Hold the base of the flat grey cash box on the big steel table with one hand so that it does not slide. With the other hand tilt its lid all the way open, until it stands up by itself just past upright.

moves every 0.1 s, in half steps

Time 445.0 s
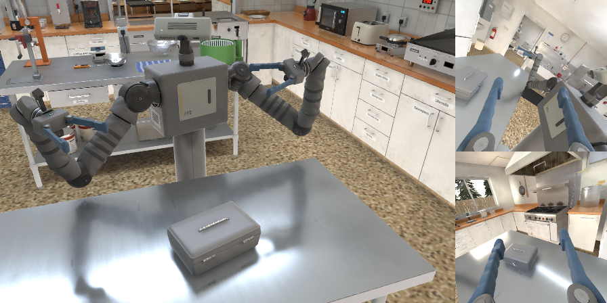C529 R401616472587509451451500413124e357687534 L525604564409509459459459581124e581676621

hold
R509502492502502503500 L499504487501498497500
R524506481507506508460 L497510467503496494500
R546516464514510515460 L490524436507490484500
R570530450521516520460 L485538411510486478460
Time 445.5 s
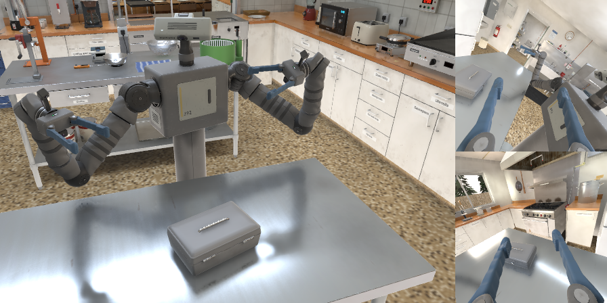C529 R406617468584517449448502415082e356685533 L524606558411515456454460579119e582674620

R588548444524518525460e486464476 L482554395511484475460
R597562448525520527460e490466476 L482568390511482475460
R600572457522518526469e496472477 L480578396511482475481
R600580469521518525500e499476478 L479586401510482473500
R600584481519516521500 L476592407510482473500
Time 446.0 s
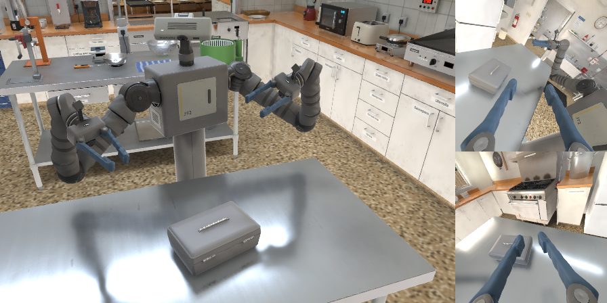C529 R427631458572541444437505423032e354678528 L520621536421535449439463570066e584668615

R599588491518516519500 L476598412511482475500
R597592503518514519500 L476602419511482475500e486504476
R594594514517514518500 L474604425511484475500
R590594524517512518500e497466476 L473608430511484475500
R586594533516512516500e485446474 L473610435509484476500
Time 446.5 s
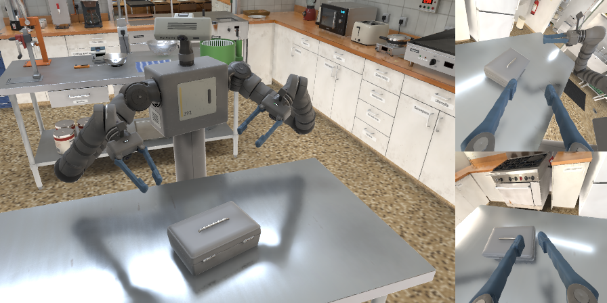C529 R447651460559558443428505431032e355673523 L515643519435552445425470559066e581668610

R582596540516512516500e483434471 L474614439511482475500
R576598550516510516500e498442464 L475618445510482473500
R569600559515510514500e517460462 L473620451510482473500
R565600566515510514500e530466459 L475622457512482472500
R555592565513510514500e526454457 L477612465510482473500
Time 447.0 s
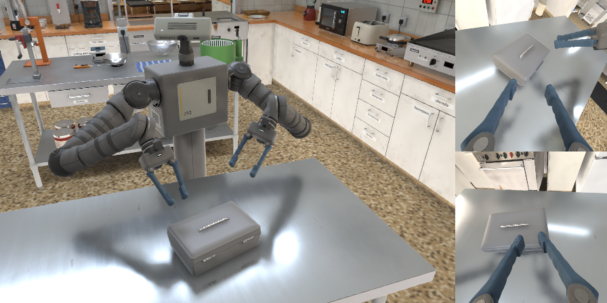C529 R462671472546570446422503438032e356662515 L509668508453567443414481548066e577670605

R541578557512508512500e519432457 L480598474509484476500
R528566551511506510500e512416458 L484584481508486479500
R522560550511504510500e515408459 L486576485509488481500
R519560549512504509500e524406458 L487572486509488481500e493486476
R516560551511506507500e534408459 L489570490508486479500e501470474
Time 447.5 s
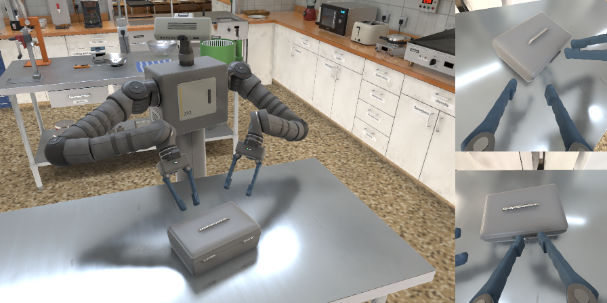C529 R468685483538577448419501442032e361646506 L506686504470577444408492538066e573671600

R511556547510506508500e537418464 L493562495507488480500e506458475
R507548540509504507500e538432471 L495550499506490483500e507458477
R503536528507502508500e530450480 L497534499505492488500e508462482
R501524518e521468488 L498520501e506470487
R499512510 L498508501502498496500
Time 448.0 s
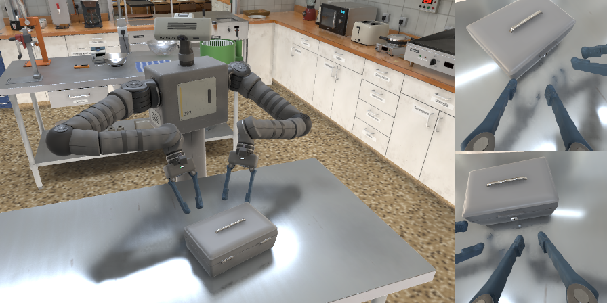C529 R470694489533580450417500444032e368633500 L505695503482582445405500532066e574663596

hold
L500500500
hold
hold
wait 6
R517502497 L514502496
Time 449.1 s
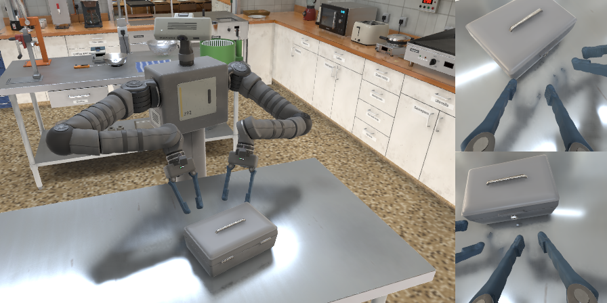C529 R470694490533581451417500444032e368632500 L505695503482582446405500532066e575662595

R532504495 L531504493
R552506493500502500500e558496476 L551506491
R558508492e565496473 L559508491
R555506491 L557508490
R547506493 L546506492
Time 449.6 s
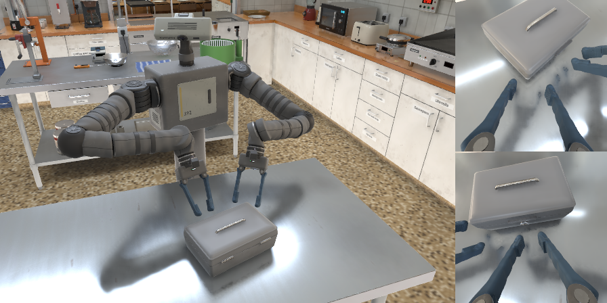C529 R480695488532581451417499445032e379632495 L515696502482582446405500532066e578662600

R530504496 L530504496
R517502497 L518502499
R508500498
hold
L502500499
hold
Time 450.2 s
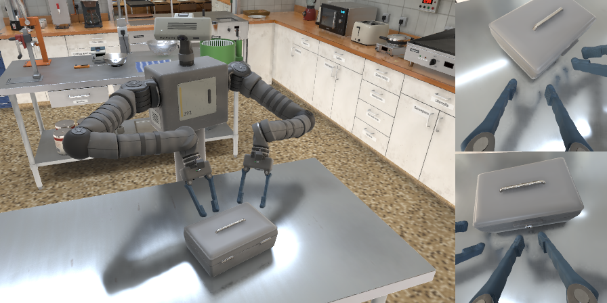C529 R483696488532581451417500445032e383632494 L518697501482582446405500532066e579662602

hold
R503504498 L495506487
R508508493 L490514476
R512514488 L486524464
R512518486e510502497 L486528460500500500475
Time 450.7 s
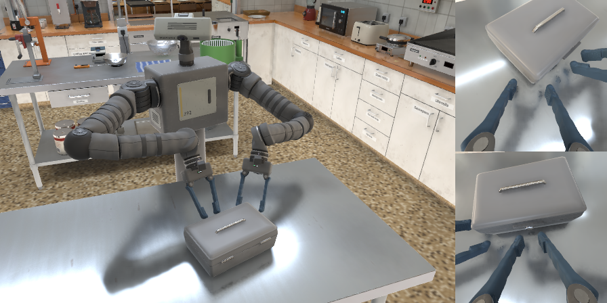C529 R484697486532581451417500445032e384633494 L517699497482582446405500532066e577663599

R511518487e508500498 L486524464
R509516488e506498499 L488518472
R505510493 L495512484
R502506496 L498506492
hold
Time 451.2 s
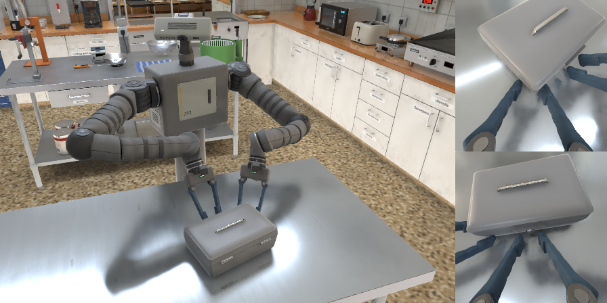C529 R486700485532581451417500445032e386633493 L515702493482582446405500532043e574665596

hold
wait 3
R507502491
R512504486
R514500485
R508494490
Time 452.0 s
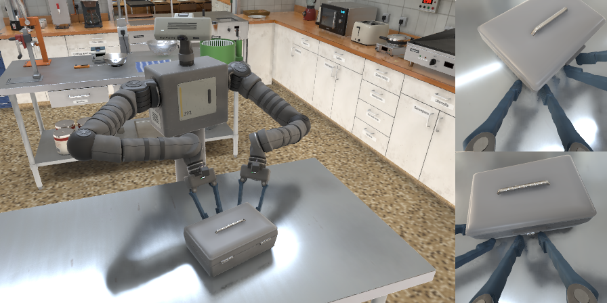C529 R487700483532581451417500445032e387633493 L515702493482582446405500532042e574665596

R504484495
R501476497
R501464497
R502452496 L501502497
R505438493
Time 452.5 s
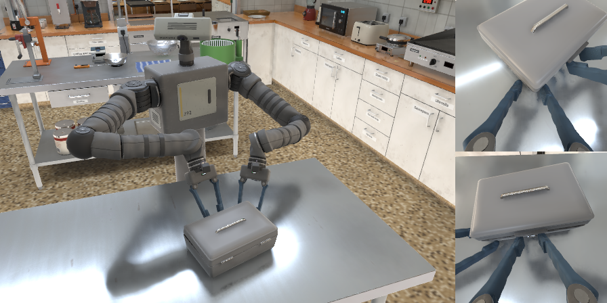C529 R488696482532581451417500445032e387631493 L515702492482582446405500532041e573665596

R507432489 L501500497
R510428482
R515424478 L501500497
R518424471
R524422465e515458498 L499500498
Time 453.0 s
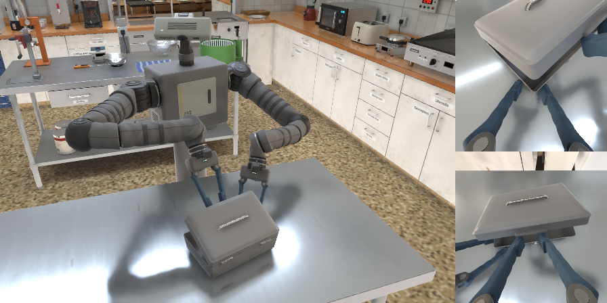C529 R490680479532581451416500445032e388624493 L515703492482582446405500532041e573665595

R524434465e515462498
R515460475
R507484489
hold
hold
R502496496 L499500498
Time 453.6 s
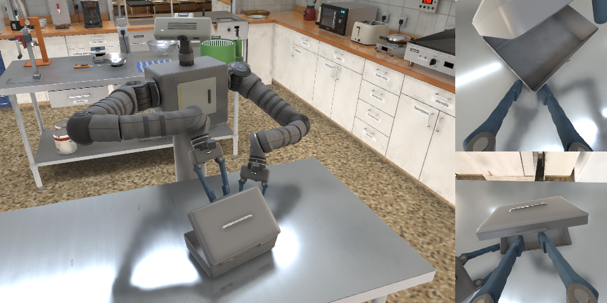C529 R493671474532581451417500445031e390619493 L515703492482582446405500532041e573665595

R507488489 L498500497
R513476479
R520462467
R529452455
R537446444
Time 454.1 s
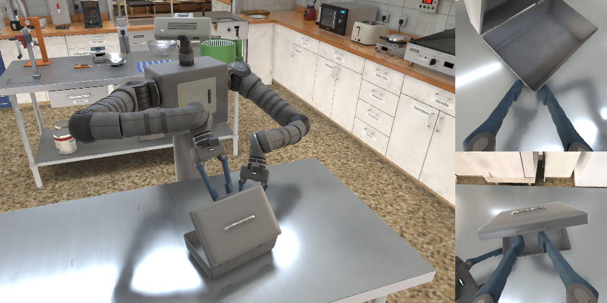C529 R496666469532581451417500445031e392616493 L515702492482582446405500531041e573665595

R541448436
R546452432
R547458426
R548466423 L499500498
R548476423
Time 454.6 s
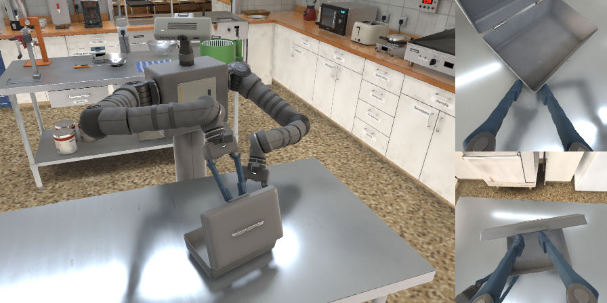C529 R505657457532581451417500445032e402613492 L515702492482582446405500532041e573665595

R547484426
R544494433
R541500439
R533504450
R523504461
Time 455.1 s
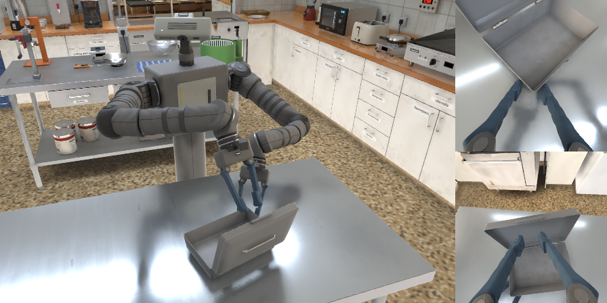C529 R515654441532581451417500445032e414613492 L515703492482582446405500532041e573665595

R515504478
R506502490
L499500498
hold
hold
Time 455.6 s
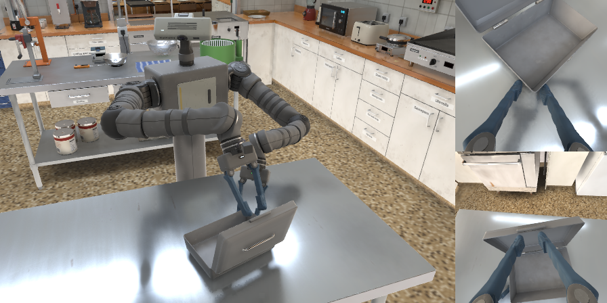C529 R517655438532581451417500445032e416614492 L515703491482582446405500532041e573665595

R493496509 L501500502500500500525
R487488517500500500540 L501500506
R476476535500500500540 L506498518
R468466549500500500540 L512494532500500500540
R459458561500500500540 L518484547500500500540
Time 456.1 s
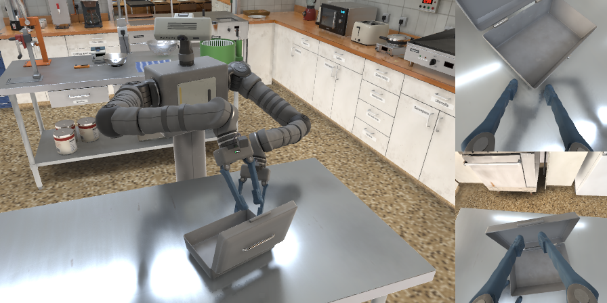C529 R514652443532581450417500445032e412612492 L516702494482582446405500532076e574665597

R456454567500500500540 L520468558500500500540
R457456565503500501540 L520448562500500500534
R461460560503500501540 L522430561
R468466549503500501536 L518420550
R474474539 L513420539
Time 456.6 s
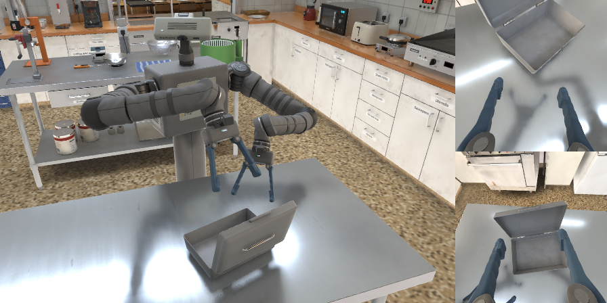C529 R505643456533581451417500445124e402606493 L520691506482582445405501531124e583659605

R481480527 L507434524
R487488517 L505450516
L502472508
hold
hold
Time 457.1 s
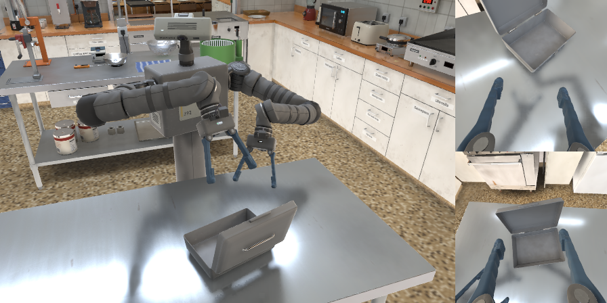C529 R502640459533581451417500445124e399604494 L521681510482582445405500532124e585653605

hold
hold
hold
hold
hold
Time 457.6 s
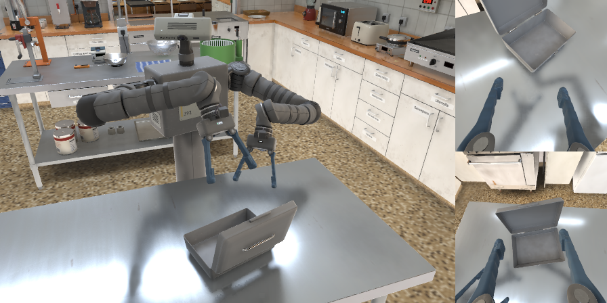C529 R502640459532581451417500445124e399604494 L521681510482582446405500532124e585653605

hold
hold
hold
hold
hold
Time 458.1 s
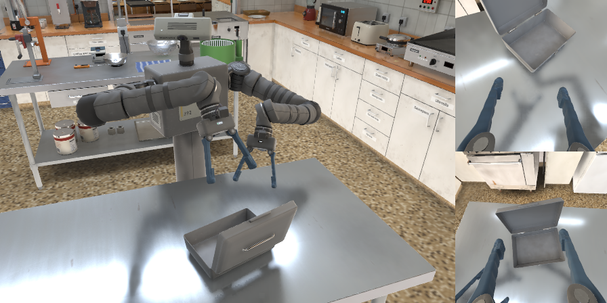C529 R502640459532581451417500445124e399604494 L521681510482582446405500532124e585653605

done
